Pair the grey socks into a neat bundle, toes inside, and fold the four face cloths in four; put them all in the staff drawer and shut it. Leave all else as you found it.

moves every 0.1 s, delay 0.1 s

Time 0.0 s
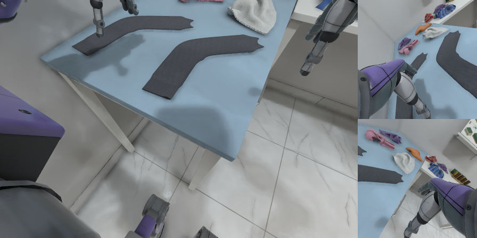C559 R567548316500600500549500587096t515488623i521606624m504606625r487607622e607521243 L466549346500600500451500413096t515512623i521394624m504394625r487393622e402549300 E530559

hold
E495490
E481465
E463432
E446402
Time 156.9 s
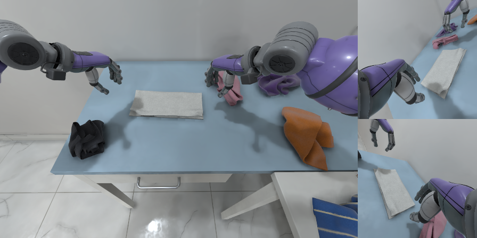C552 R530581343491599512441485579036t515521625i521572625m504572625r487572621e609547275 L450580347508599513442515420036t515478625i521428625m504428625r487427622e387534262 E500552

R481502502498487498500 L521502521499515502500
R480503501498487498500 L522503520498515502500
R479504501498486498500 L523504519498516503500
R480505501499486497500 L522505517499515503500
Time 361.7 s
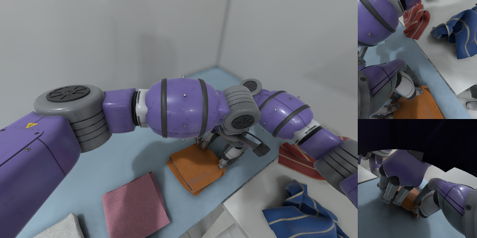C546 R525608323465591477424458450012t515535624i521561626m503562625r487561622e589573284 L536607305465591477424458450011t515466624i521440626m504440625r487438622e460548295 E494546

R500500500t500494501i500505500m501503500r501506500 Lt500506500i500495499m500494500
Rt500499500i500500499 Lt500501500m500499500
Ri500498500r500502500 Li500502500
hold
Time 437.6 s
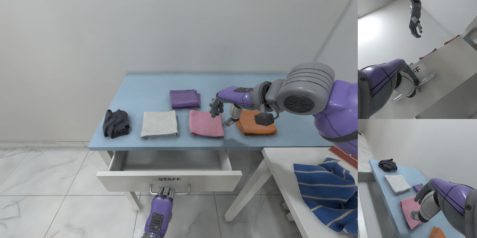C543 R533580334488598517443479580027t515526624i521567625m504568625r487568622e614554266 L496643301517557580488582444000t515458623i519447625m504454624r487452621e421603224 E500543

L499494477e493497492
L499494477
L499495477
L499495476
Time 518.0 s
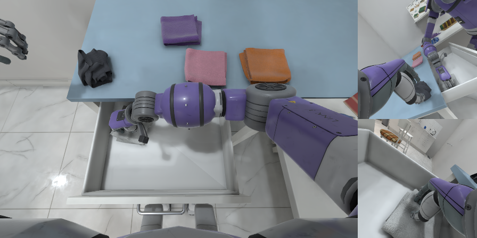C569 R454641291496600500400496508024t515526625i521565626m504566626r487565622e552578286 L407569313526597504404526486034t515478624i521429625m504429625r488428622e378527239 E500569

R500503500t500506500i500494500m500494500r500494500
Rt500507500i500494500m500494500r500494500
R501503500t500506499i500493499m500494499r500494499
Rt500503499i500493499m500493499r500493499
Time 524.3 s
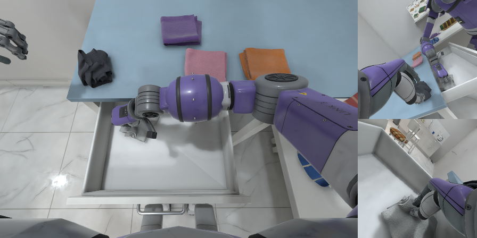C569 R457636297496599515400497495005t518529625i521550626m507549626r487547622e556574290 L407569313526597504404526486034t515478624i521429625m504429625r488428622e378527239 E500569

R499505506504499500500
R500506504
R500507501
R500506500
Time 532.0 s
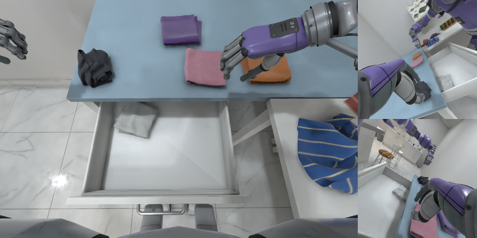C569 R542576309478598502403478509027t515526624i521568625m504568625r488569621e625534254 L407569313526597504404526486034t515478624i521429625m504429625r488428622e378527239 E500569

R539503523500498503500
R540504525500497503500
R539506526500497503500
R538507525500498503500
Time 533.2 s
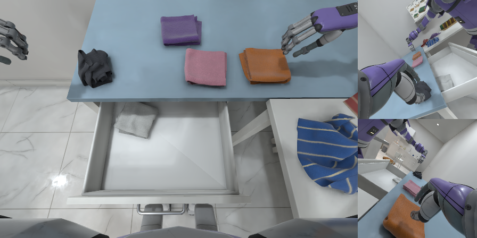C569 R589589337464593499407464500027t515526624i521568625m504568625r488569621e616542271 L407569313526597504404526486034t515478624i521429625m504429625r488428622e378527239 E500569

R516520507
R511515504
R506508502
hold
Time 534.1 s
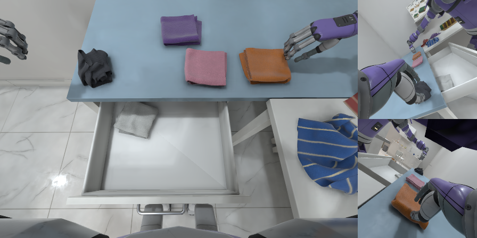C569 R594596339466594499406466500027t515526624i521568625m504568625r488569621e610545277 L407569313526597504404526486034t515478624i521429625m504429625r488428622e378527239 E500569

R503509500
R501506500
hold
hold
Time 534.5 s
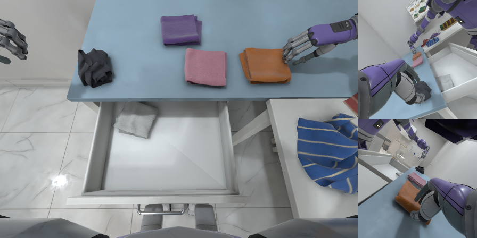C569 R595599338466594500406466499027t515526624i521568625m504568625r488569621e610546277 L407569313526597504404526486034t515478624i521429625m504429625r488428622e378527239 E500569

hold
R501501500
R501503500
R500505500
R500506499
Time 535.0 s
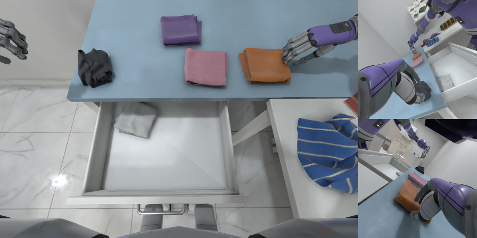C569 R596600338466594500406466499027t515526624i521568625m504568625r488569621e609546277 L407569313526597504404526486034t515478624i521429625m504429625r488428622e378527239 E500569

R500506499
R500506500
R500506501
R500506500
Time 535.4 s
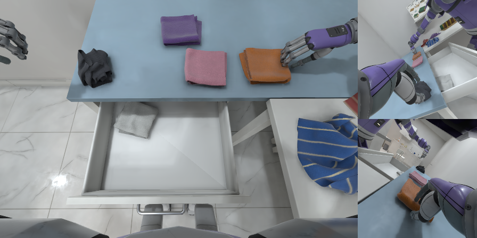C569 R596603338466594500406466500027t515526624i521568625m504568625r488569621e608548278 L407569313526597504404526486034t515478624i521429625m504429625r488428622e378527239 E500569

R500506500
R500506500
R500500500
Rt500498501
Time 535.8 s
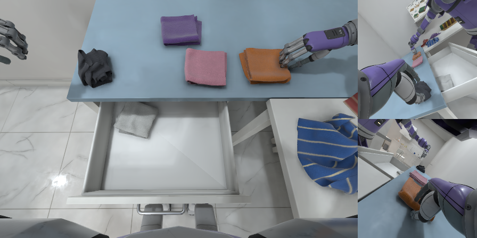C569 R596604339466594500406466500027t515527624i521568625m504568625r488569621e608548279 L407569313526597504404526486034t515478624i521429625m504429625r488428622e378527240 E500569

Ri501500500
hold
Ri501500501
hold
Rt500505500i500496500m500496500r500496500
Rt500506500i499493500r500495500
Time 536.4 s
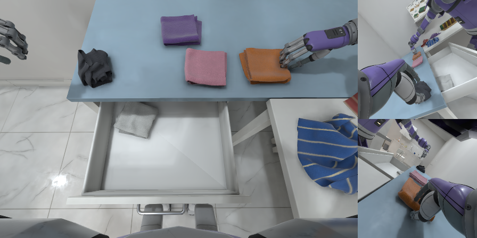C569 R596604338466594500406466499027t515526625i522568626m504568625r488568621e608548278 L407569313526597504404526486034t515478624i521429625m504429625r488428622e378527239 E500569

Ri499493499m500495500
Rt500505500i500493500m500495500r500495500
Rt500505500i500493500m500495501r500495500
Rt500505500m500495500r500495500
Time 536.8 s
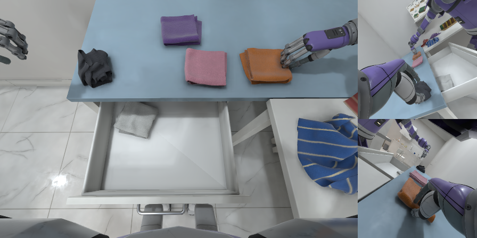C569 R596604338466594500406466499013t515533625i521560626m504562626r488562622e608548278 L407569313526597504404526486034t515478624i521429625m504429625r488428622e378527239 E500569

R499502500t500505500i500493500m500494500r500495500
Rt500506499i500492499m500493499r500495500
R500502500t499507499i500491498r500495500
R500503500t499507499i500491498m500493499r500495500
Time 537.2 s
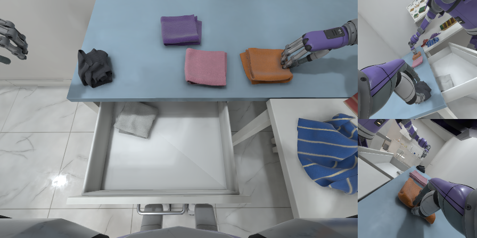C569 R595604338466594500406466499005t516536625i521555626m504557626r488556622e608548279 L407569313526597504404526486034t515478624i521429625m504429625r488428622e378527240 E500569

Rt499505499i500496499m500494499r500495500
Rt499504499m500498499r500494500
R501504499t500516495i499490497m501495498r500494500
Rt502529489i498485494m501492496
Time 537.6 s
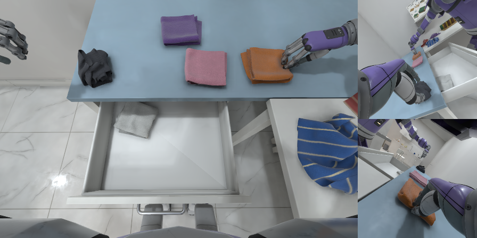C569 R595604339466594501406466499003t516536626i521552626m504555626r487550622e608548279 L408569313526597504404526486034t515478624i521429625m504429625r488428622e378527240 E500569

Rt504538482i498478490m501489495
hold
R500504500
Rt504536482
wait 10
R500501500
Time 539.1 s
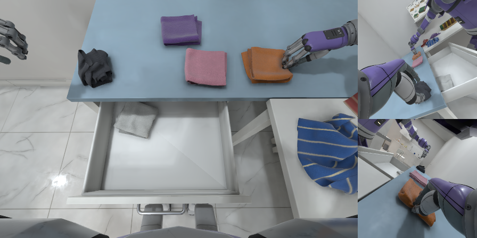C569 R595604339466594501406466499000t515538625i520553626m504553625r487548622e608548279 L408569313526597504404526486034t515478624i521429625m504429625r488428622e378527240 E500569

R499498500499500499500
R499495500499500498500
R498491500
R497487500500499498500
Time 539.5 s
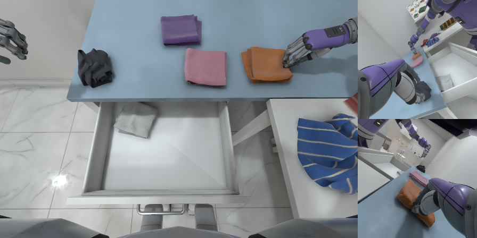C569 R595602338468595500405468500000t515538625i520553626m504552625r488547622e610547277 L407569313526597504404526486034t515478624i521429625m504429625r488428622e378527239 E500569

R497485500500499497500
R496485499500500497500
R495485499500500497500
R495485500500500496500
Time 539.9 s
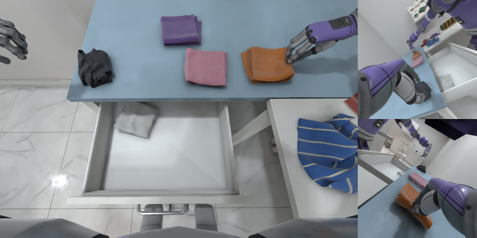C569 R593595338472596499404472499000t515538625i520553626m504552625r488547622e613544273 L407569313526597504404526486034t515478624i521429625m504429625r488428622e378527239 E500569

R494486500500500496500
R494487500500500497500m501491496
R495489499500500497500
R495492500t504537482
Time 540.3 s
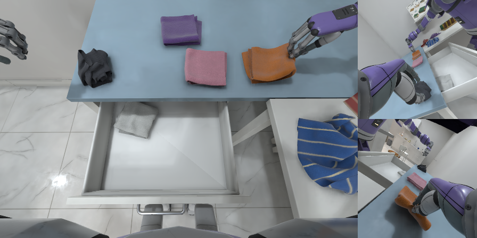C569 R591590338478598499402478499000t515538625i520553626m505551625r488547622e616541271 L407569313526597504404526486034t515478624i521429625m504429625r488428622e378527239 E500569

R497495500500500499500
R499497500500500499500
Ri498476489
hold
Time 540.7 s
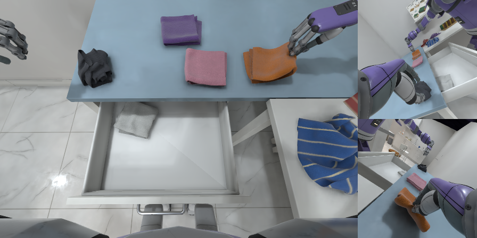C569 R590588338479598499402479499000t516538625i521553627m505551625r488547622e616540271 L407569313526597504404526486034t515478624i521429625m504429625r488428622e378527239 E500569

hold
hold
hold
R497494500500500499500
R494487500500500498500
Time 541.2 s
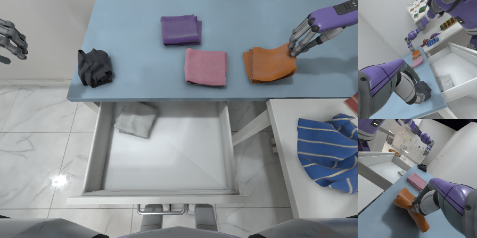C569 R590587338480598499402480499000t516539625i523553627m505551625r488547622e616540270 L407569313526597504404526486034t515478624i521429625m504429625r488428622e378527239 E500569

R492480499500500497500
R489474497500501496500e506486495
R486470496500501495500
R484468494500500495500
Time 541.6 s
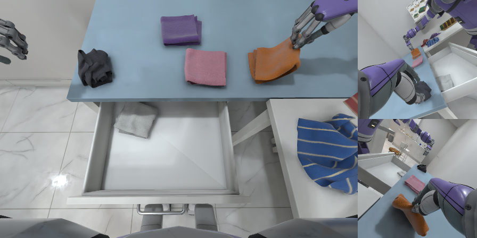C569 R585577337486599500401486500000t516539625i523553627m505551625r488547622e618535269 L407569313526597504404526486034t515478624i521429625m504429625r488428622e378527240 E500569

R484470489500500496500
R484470484500500497500
R484470477
R484473472
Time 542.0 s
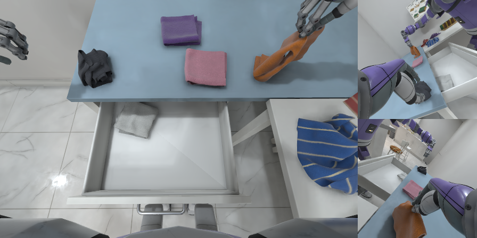C569 R579564330491600500400491500000t515539625i523553626m505551625r488547622e621531264 L407569313526597504404526486034t515478624i521429625m504429625r488428622e378527239 E500569

R483479470
R482487472499500500500
R479494475
R475498477500500501500
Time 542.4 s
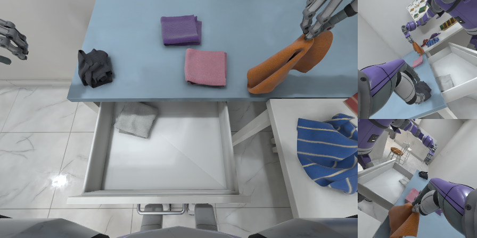C569 R570558318492600500400492500000t514540625i523553626m505551625r488547622e625528256 L407569313526597504404526486034t515478624i521429625m504429625r488428622e378527240 E500569

R473500478500500502500
R471500479
R468501479499500502500
R465501480e501497499
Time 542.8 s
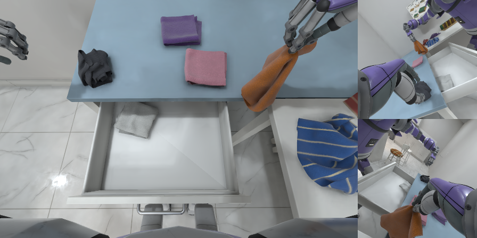C569 R558558308490599500401490500000t514541625i523552626m505552626r488547622e626528253 L407569313526597504404526486034t515478624i521429625m504429625r488428622e378527240 E500569

R464501481500500502500
R463501483
R462501483500500502500
R462501485
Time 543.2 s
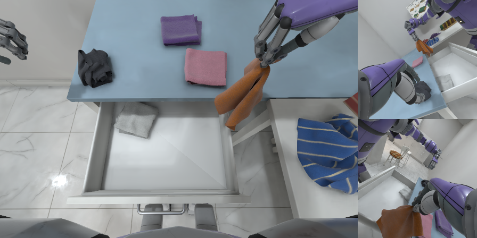C569 R542558300488599500401488500000t514541625i523552626m505552626r488547622e625528256 L407569313526597504404526486034t515478624i521429625m504429625r488428622e378527239 E500569

R463501487500500502500
R464501488
R463502489500499501500e488502526
R463503491500499501500e484501529
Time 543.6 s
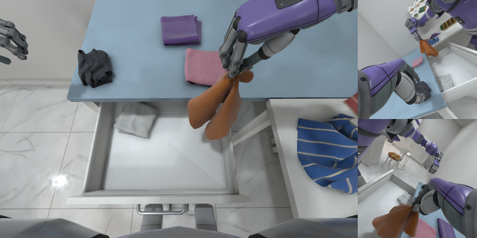C569 R525559295487599500401487500000t514541625i523552626m505552626r488547622e620530266 L407569313526597504404526486034t515478624i521429625m504429625r488428622e378527239 E500569

R463504492500499501500e482503530
R464506493e479504530
R464507494500499501500e477504530
R463507495
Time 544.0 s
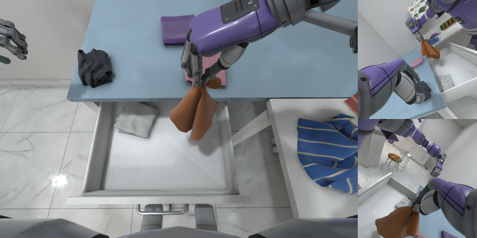C569 R509561292486599499401486498000t514541625i523552626m505552626r488547622e611531280 L407569313526597504404526486034t515478624i521429625m504429625r488428622e378527239 E500569

R462508495
R462509495501499501500
R462510495
R462510495500499501500
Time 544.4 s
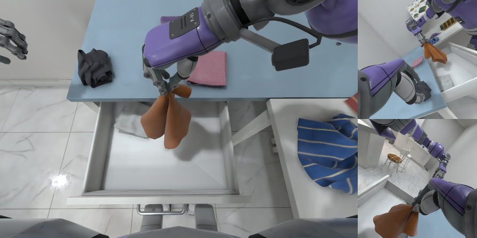C569 R493565289486599499401486497000t514541625i523552626m505552626r488547622e597533292 L407569313526597504404526486034t515478624i521429625m504429625r488428622e378527239 E500569

R463510495
R462510494e462504520
R462509494
R464508494501499501500
